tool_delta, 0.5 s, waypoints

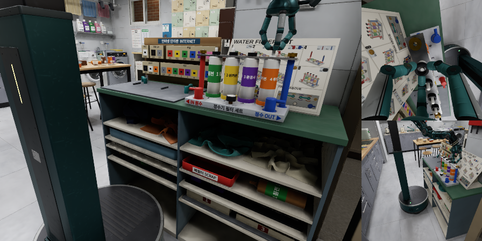R 319 -11 712, 0 100 0, -98 0 -20, 26, tips 0 -21 152, 19 11 152, -19 11 152. Base. Camera 983, 1 35 94, 100 -2 0

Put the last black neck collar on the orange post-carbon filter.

R500500520500500500485t500509496i487491493m513492494 B500500500
